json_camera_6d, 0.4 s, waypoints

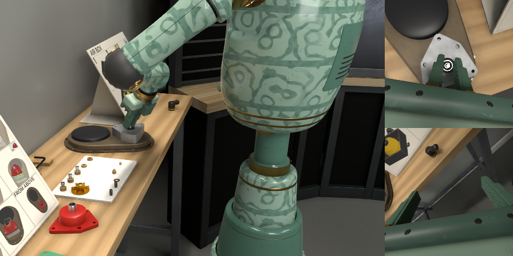R 134 -145 1660, -80 49 36, 45 9 89, 110. L -200 -16 1365, -42 68 60, 61 -27 74, 18. Base. Camera 1422, 4 -93 -37
{"right": {"position": [0.134, -0.145, 1.660], "rotation": [-0.398, -0.869, 0.294, 0.455, 0.091, 0.886], "gripper": 0.110}, "left": {"position": [-0.200, -0.016, 1.365], "rotation": [-0.668, -0.680, 0.301, 0.611, -0.270, 0.744], "gripper": 0.018}, "base": [0.000, 0.000, 0.000]}

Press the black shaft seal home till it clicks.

{"right": {"position": [0.132, -0.145, 1.661], "rotation": [-0.399, -0.868, 0.295, 0.455, 0.092, 0.886], "gripper": 0.110}, "left": {"position": [-0.202, -0.016, 1.366], "rotation": [-0.668, -0.681, 0.300, 0.611, -0.270, 0.744], "gripper": 0.018}, "base": [0.000, 0.000, 0.000]}
